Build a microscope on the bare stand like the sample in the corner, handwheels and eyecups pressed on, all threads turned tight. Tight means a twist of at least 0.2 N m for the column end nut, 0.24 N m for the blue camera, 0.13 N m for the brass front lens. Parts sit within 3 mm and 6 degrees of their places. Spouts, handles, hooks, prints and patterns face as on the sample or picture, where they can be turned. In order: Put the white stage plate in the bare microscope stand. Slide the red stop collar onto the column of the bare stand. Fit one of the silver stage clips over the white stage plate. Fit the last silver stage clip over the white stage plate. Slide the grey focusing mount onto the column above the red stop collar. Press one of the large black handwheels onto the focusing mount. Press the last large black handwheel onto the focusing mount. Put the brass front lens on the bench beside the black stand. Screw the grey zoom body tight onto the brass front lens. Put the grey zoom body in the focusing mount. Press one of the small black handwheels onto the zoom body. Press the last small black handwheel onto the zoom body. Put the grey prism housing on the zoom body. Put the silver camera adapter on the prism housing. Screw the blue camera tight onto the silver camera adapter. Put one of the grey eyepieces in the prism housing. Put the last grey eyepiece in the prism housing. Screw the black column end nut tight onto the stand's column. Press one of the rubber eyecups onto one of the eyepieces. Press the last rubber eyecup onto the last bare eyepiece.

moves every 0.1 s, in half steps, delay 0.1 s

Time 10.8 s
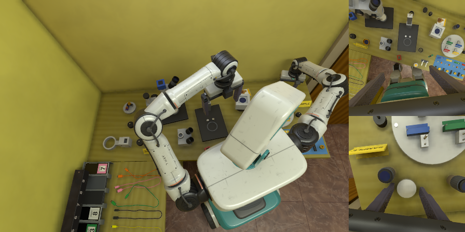C563 R640808438500600500404500527072e644702373 L523692352500600500592500540128e461638312

hold
R501500502500500500460
R503500500500500500460
R500500500500500500460
hold
R500500500
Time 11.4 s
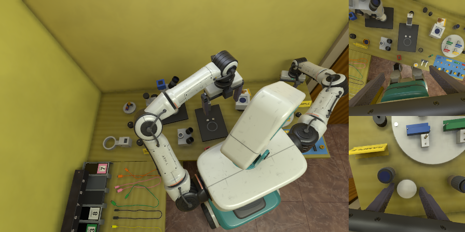C563 R640808438500600500404500527061e644703373 L523692352500600500592500540128e461638312

R500500500500500500460
R500498500500500500490
R500494500500500500490
R500488500500500500490
R500480500
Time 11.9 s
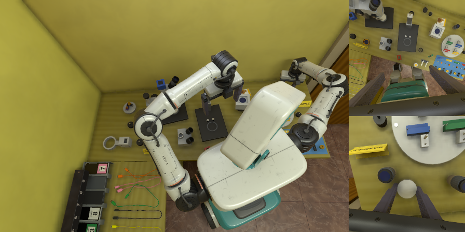C563 R640807438500600500404500527053e645702372 L523692352500600500592500540128e461638312

R500472500
R500466500
R500466500
R499480498
hold
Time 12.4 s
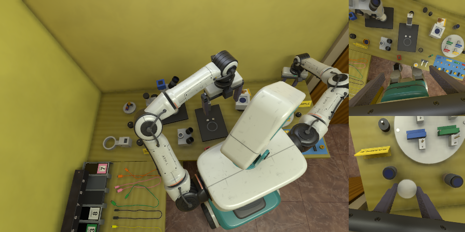C563 R640799438500600500404500527053e647699370 L523692352500600500592500540128e461638312

R500500500
hold
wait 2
R480482490500496500500
R458462477500490500500
R436450461502486499500
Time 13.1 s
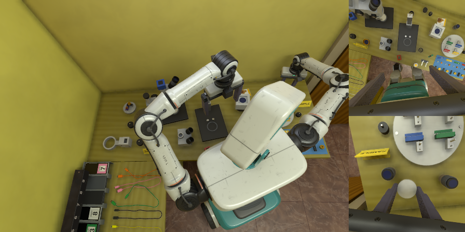C563 R635795435501600501403500524053e650697368 L523692352500600500592500540128e461638312

R418448447500482497500
R407458435499476498500
R401474427496474498500e507490490
R400490420496474498500e499492498
R401500414496472498500e493496508
